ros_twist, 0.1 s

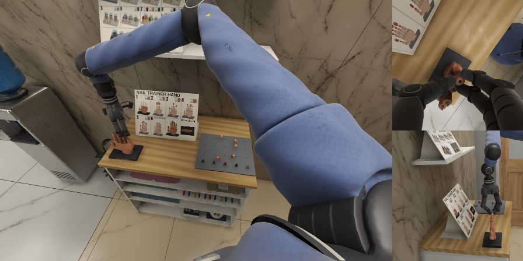R 821 48 180, -10 0 -100, -99 9 10, 3, tips 0 -14 176, 15 14 178, -15 9 178. Head -26 43. Camera 133 -39 745, 65 -31 -69, -43 -90 0

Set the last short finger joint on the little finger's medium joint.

twist: {linear: {x: -0.002, y: 0.000, z: -0.013}, angular: {x: 0.00, y: 0.00, z: 0.00}}
gripper: {position: 0.000}
thumb: {thumb_x: 0.000, thumb_y: 0.000, thumb_z: 0.000}
index: {index_x: 0.000, index_y: -0.011, index_z: -0.008}
middle: {middle_x: 0.000, middle_y: 0.000, middle_z: 0.000}
head: {pan: 0.00, tilt: 0.00}
